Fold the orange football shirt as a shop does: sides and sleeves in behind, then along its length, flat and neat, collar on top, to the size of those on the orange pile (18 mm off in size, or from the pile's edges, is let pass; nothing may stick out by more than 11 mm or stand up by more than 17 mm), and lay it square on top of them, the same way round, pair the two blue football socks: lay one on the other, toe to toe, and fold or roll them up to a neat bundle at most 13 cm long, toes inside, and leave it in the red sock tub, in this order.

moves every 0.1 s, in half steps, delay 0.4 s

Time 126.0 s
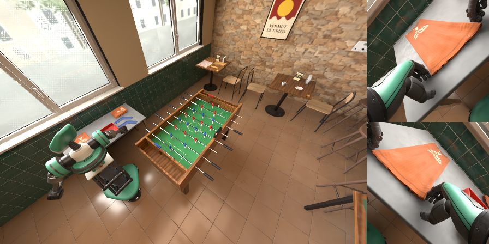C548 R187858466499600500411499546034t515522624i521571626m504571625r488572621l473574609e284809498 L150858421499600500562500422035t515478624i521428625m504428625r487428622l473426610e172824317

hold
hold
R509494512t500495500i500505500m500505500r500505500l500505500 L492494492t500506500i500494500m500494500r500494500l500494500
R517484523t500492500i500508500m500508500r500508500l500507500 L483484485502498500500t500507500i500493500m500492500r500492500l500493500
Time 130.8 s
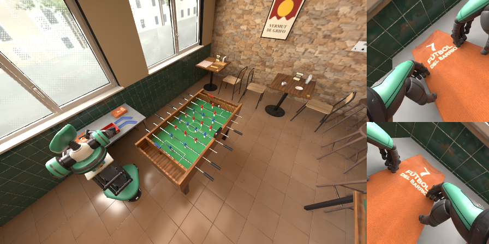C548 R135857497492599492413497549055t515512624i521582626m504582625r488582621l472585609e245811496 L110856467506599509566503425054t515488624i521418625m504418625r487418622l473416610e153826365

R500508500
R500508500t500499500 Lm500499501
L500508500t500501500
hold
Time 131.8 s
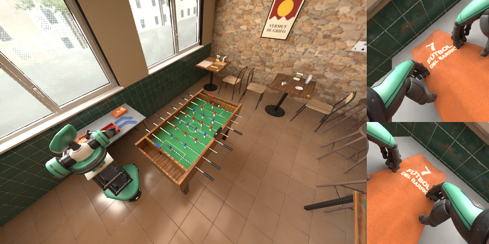C548 R135858497492599492413497549055t515512624i521582626m504582625r488582621l472585609e245811496 L110857467506599509566503425055t515488624i521418625m504419625r487418622l473416610e153826365

Rt500505500i500496499m500495500r500495500l500494500 Lt500495500i500505500m500505500r500505500l500504500
R500508500498500498500
Ri500495500r500495500 Li500505500m500505500r500505500
Rt500505500i500495500m500496500r500495500l500495500 Lt500496500i500505500m500505500r500505500l500503500
Rm500496500r500495500l500494500 Lt500496500i500505500m500505500r500505500l500503500
Rt500504500i500495500m500496500r500495500 Lt500496500i500505500m500505500r500505500l500503500
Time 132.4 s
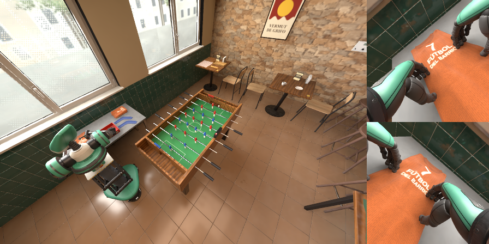C548 R135858497493599492413498549051t515513624i521579625m504579625r488579621l472580609e245811496 L110857467506599510566503425050t515486624i521421625m504421625r487421622l473419610e153826365

Rt500505500i500496500m500496500r500495500l500495500 L500510500t500495500i500506500m500505500r500505500l500503500
Ri500496500m500496501r500495500l500495500 Lt500495500i500505500m500505500r500505500l500503500
R500510500t500505500i500495500m500496501r500495500l500495500 Lt500495500i500506500m500504500r500505500l500504500
Rt500505500m500496501r500495500l500495500 Lt500495500i500506500m500504500r500505500
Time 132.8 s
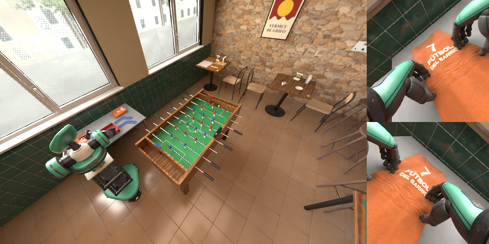C548 R134858497493599492413498549044t515516624i521575625m504575625r488574621l472575609e245811496 L110857467506599510566503425043t515484624i521426626m504426625r487426622l473422610e153826365

Rt500505500i500496500m500495500r500495500l500495500 Lt500494500i500506500m500504501r500505500l500504500
Rt500505500i500495500m500495500r500495500l500495500 L500508500t500494500i500506500m500504501r500505500l500504500
Rt500505500i500495500m500495500r500495500l500495500 Lt500494500i500507500m500504501r500505500l500504500
R502508502t500506500i500495500m500496500r500495500l500495500 Lt500494500i500507500m500505500r500505500l500505500
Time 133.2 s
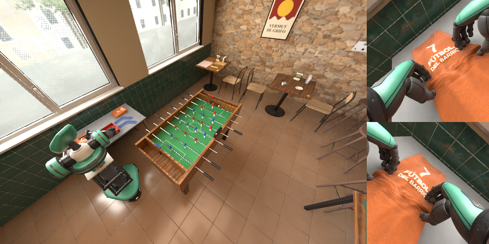C548 R134858497493599492413498549035t515519624i521569625m504570625r488567622l472568609e244811496 L110857467506599510566503425034t515481625i521433626m504432625r487433622l473426610e153826365

Rt500506500i500495500m500496501r500495500l500495500 Lt500494500i500507500m500505500r500505500l500505500
Rt500506500i500495500m500496501r500495500l501495500 L500510498t500493499i500508499m500505500r500505500l500506500
Rt499506500i500495500m500496501r500495500l501495500 Lt500493499i500508499m500505500r500505500l500506500
R500510500t499507500i500494500m500495500r500495500l500495500 Lt499494500i500508499m500504500r500505500l500506500
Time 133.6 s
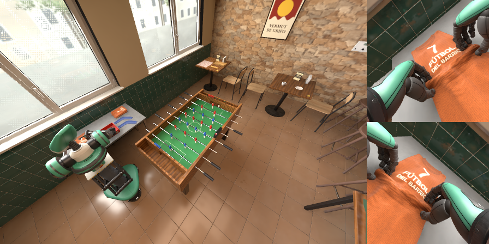C548 R134858497493599492413498549025t515523625i521564625m504564625r488561622l472562609e245811496 L110857467506599510566503425022t515476625i521440626m504437625r487439622l472431610e153826365

Rt499507500i500494500m500494500r500495500l500495500 L498510500t499495500m500504500r500506500l500506500
Rt500508500i500494500m500495500r500495500l500495500 Lt499494500i500506499m500504501r500506500l500506500
R502510502t500508499i500493499m500495500r500495500l500495500 Lt499497499m500504500r500506500l500506500
Rt500505499i500493499m500494500r500495500 Lm500505500l500506500
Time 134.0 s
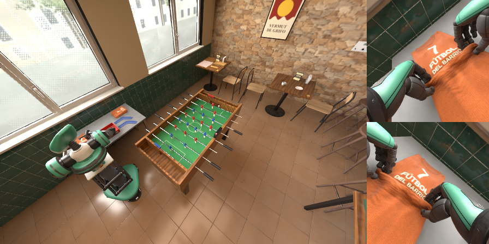C548 R134858497493599492413498549015t515529625i521558626m504560625r488555622l473556609e245811496 L110857467506599510566503425010t516470625i521447626m504443625r487445622l472439610e153827365

Ri500493499 Li499504499m500505500l500506499
Rt499507499i499496499m500499500 Ll501505499
Rt501523493i498490496m500496497 L500510498t500489497m500501499r500501500
Rt503538484i497483492m500492495 Lt502473491i498512495m500505497
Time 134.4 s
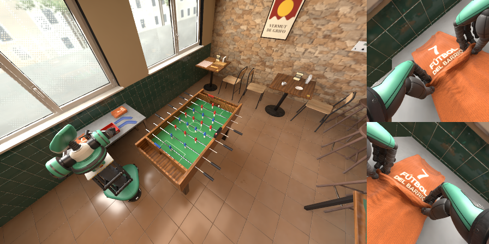C548 R134858497493599492413498549008t516532626i522553626m504556626r488550622l472550609e244811496 L110857467506599510566503425007t516470625i522450626m504447625r487451622l472445610e153826365

Rt505547475i497476488m501488494 Lt504459482i497519491m500509495
Lt505456478i498523488m501511494
L498508500i498523488
Lt505456477m501511494
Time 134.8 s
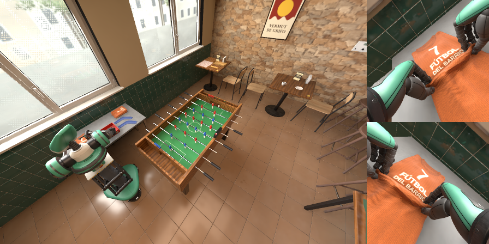C548 R134858497493599492413498549004t516533626i522552626m504553625r488548622l472549609e245811496 L110857467506599510565503425005t516470625i521451625m504449625r487453622l473451609e153827365

Li497524487
hold
hold
hold
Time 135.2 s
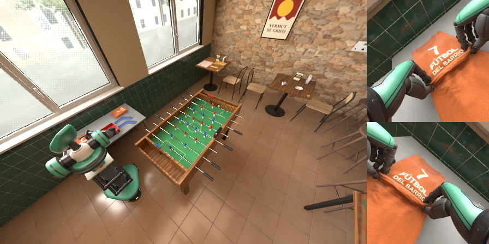C548 R134858497493599492413498549003t516535625i522552626m506553625r488548622l472549609e245811496 L110857467506599510566503425002t516468625i521450625m508450625r487453622l473451609e153826365

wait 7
R500500502 L498502500498500500500
R500490504 L496494500
R498480506 L494484502498500498500
R496470506 L492474504
R496462508 L492468504498500500500
R494458508 L492466506
R490458509 L490462509
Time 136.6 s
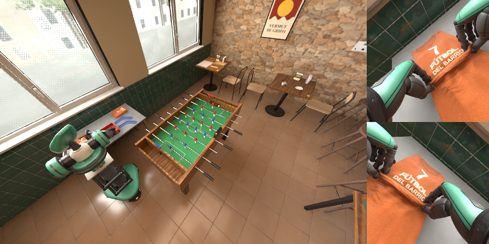C548 R134857497493599492413498549002t516535625i522552626m506553625r488548622l472549609e245810496 L110856467506599508566502425002t516467625i521450626m508450625r487453622l473451609e152826366

R488458509 L485462511
R487460511 L483460511
R485460513 L485460511
R485464513 L485464511
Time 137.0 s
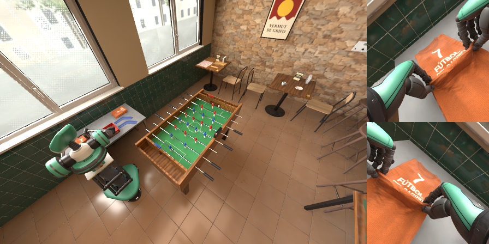C548 R133849499493599492413498549002t516535625i522552626m506553625r488547622l472549609e243808498 L108849468507599508566501425002t516467625i522450626m508450625r487453622l473451609e150823369

R485468511 L487468511
R488476509 L487470511
R490480507 L490478509
L496486506
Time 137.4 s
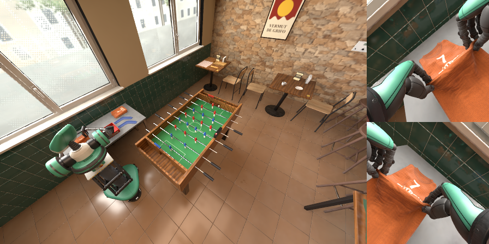C548 R130840502493599492413498549002t516535625i522552626m506553625r488547622l472549609e239804498 L105841471507599507566501425002t516467625i522450626m508450625r487453622l473451609e147820373

R498496500
hold
L500500498
hold
